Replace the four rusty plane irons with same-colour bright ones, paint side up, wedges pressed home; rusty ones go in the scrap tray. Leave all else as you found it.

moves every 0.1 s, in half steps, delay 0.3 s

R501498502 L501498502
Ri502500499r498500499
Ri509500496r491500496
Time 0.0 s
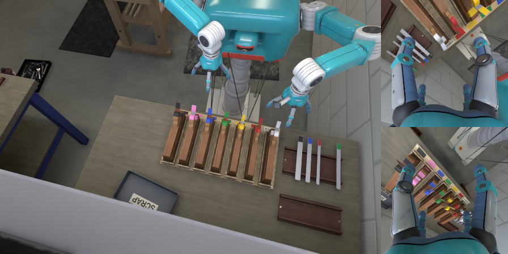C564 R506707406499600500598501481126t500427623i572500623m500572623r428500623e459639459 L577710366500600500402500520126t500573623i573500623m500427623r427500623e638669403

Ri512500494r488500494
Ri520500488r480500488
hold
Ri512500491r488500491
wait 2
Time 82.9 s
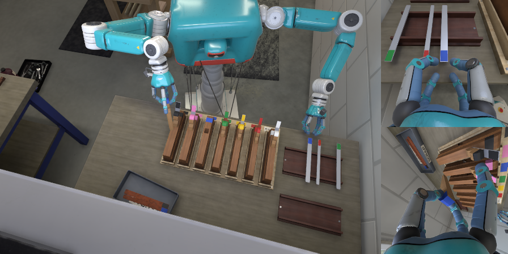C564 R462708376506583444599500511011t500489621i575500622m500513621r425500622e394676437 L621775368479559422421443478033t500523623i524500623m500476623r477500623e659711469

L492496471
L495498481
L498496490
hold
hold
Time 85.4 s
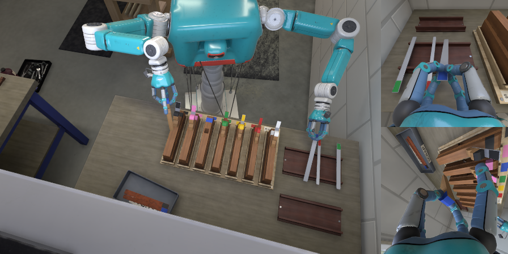C564 R462708376506583444599500511011t500489621i575500622m500513621r425500622e394677437 L618760355478547415423438486001t500507619i508500619m500493619r494500619e658716465

L457404516506500500500t500478481i467500466m501531468r531500469
L443406523506500500500t500477480i467500465m501532467r532500468e493458494
L433412527506500498500m501532467
L424424530506500498500m501532467
L414442534506500500500
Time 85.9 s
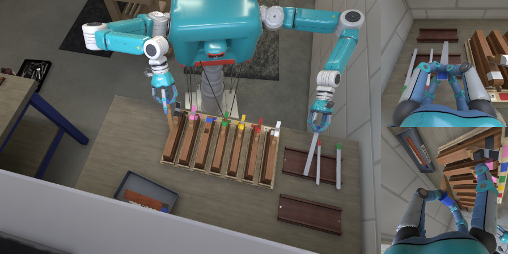C564 R462708376506583444599500511011t500489621i575500622m500513621r425500622e394677437 L609737357478551417422439483000t500507619i508500619m500493619r494500619e657705464

L406454535504500500500
L403462538504500499500
L401466539504500499500e470494441
L399468539504500499500e461488434
L397468540504500499500e452486428
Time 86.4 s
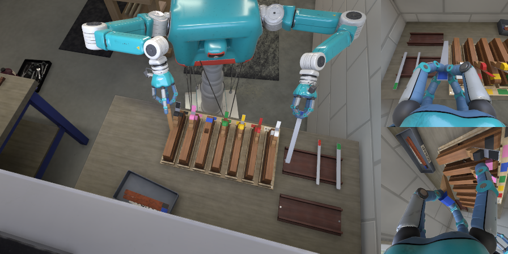C564 R462708376506583444599500511011t500489621i575500622m500513621r425500622e394676437 L588724365479555419422441480000t500507619i508500619m500493619r494500619e654702458

L400468541506500500500e441482426
L402468540506502500500
L401468539504502499500
L399470539504500499500
L401468539504500500500e406460443
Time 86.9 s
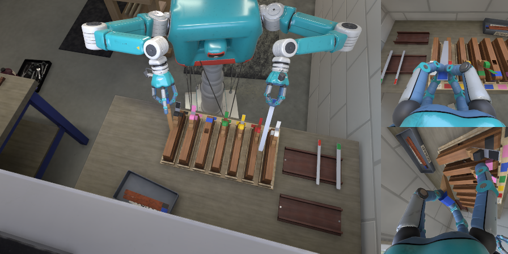C564 R462708376506583444599500511011t500489621i575500622m500513621r425500622e394676437 L562716376480559422421443477000t500507619i508500619m500493619r494500619e643698440

L402468540504500500500e405448456
L402468540504500499500i466501464m501532467r531501469e399450463
L400468541506500498500e395456468
L402468540
L408470538504500500500i467500465m500532466r532500465
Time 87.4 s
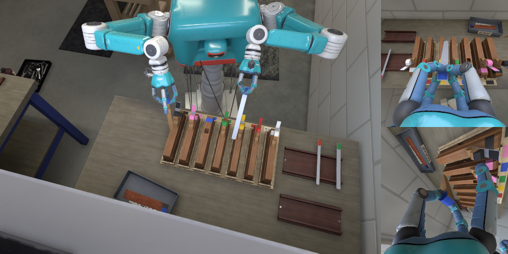C564 R462708376506583444599500511011t500489621i575500622m500513621r425500622e394676437 L535708386480563425420445475000t500507619i508500619m500493619r494500619e620689423

L417474535504500499500
L439480525
L463486516500502500500
L484492508501502502500
hold
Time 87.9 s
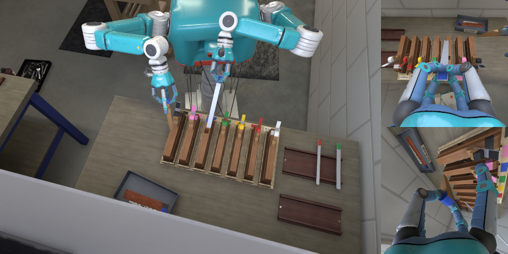C564 R462708376506583444599500511011t500489621i575500622m500513621r425500622e394676437 L511701396482567428419448472000t500507619i508500619m500493619r494500619e592678418

hold
hold
L502504506501500497500
L504514511505500496500
L502532518508500493500
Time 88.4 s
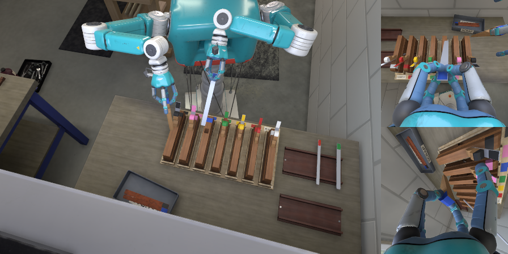C564 R462708376506583444599500511011t500489621i575500622m500513621r425500622e394676437 L507701397481567428419448473000t500507619i508500619m500493619r494500619e587677418

L504548522511500490500
L503554526513500489500e494498500
L503552526513502489500e495490504
L506536521510502492500
L503522514507500495500
